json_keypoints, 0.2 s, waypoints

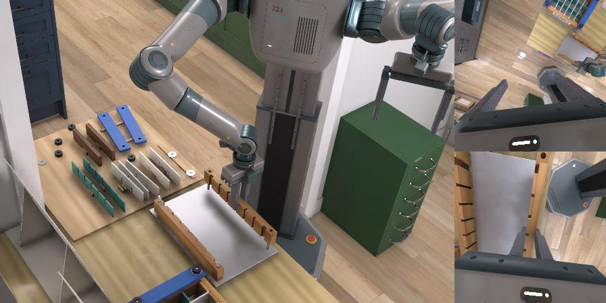R 480 -38 942, -1 0 -100, -81 59 0, 23. L 576 360 1453, 0 0 -100, 0 -100 0, 128. Base. Camera 1837 224 2320, -74 -17 -65, -28 96 7
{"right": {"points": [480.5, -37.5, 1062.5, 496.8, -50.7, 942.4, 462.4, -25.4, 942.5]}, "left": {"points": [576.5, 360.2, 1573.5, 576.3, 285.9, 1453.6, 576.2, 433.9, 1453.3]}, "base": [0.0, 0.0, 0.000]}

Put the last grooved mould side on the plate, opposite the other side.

{"right": {"points": [481.1, -39.2, 1029.9, 487.7, -44.7, 909.8, 471.6, -32.9, 910.1]}, "left": {"points": [576.6, 360.4, 1573.3, 576.4, 286.2, 1453.4, 576.4, 434.2, 1453.2]}, "base": [-0.2, -0.5, 0.000]}
